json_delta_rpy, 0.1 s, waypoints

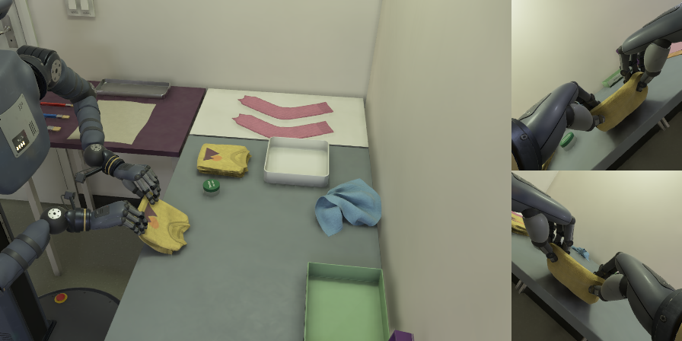R 379 7 85, 61 26 -75, 71 24 66, 4, tips 15 37 126, 22 55 127, 3 55 127, -13 48 122, -27 49 109. L 379 113 86, 61 -26 -75, -71 26 -66, 3, tips 15 -36 126, 22 -55 127, 4 -54 128, -13 -48 122, -28 -49 110. Base. Camera 804 -962 1042, -8 79 -60, 99 11 1

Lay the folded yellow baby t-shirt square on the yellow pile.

{"right": {"position": {"x": 5.7, "y": -0.1, "z": 13.6}, "rotation": {"roll": 0.1, "pitch": 5.1, "yaw": 0.1}, "grip": 0.00, "thumb": {"thumb_x": 1.3, "thumb_y": 19.8, "thumb_z": -6.6}, "index": {"index_x": -1.6, "index_y": -11.3, "index_z": -4.2}, "middle": {"middle_x": 0.8, "middle_y": -7.2, "middle_z": -3.4}, "ring": {"ring_x": 0.3, "ring_y": -1.1, "ring_z": -0.5}, "little": {"little_x": -0.4, "little_y": 0.7, "little_z": 0.0}}, "left": {"position": {"x": 6.2, "y": -0.1, "z": 13.1}, "rotation": {"roll": -0.3, "pitch": 5.1, "yaw": 0.5}, "grip": 0.00, "thumb": {"thumb_x": 1.8, "thumb_y": -20.3, "thumb_z": -6.9}, "index": {"index_x": -1.7, "index_y": 11.5, "index_z": -4.1}, "middle": {"middle_x": 0.6, "middle_y": 9.3, "middle_z": -4.4}, "ring": {"ring_x": 0.4, "ring_y": -0.3, "ring_z": 0.2}, "little": {"little_x": -0.2, "little_y": -0.9, "little_z": 0.0}}, "base": {"forward": -0.6, "left": 0.0, "turn_left": 0.0}}
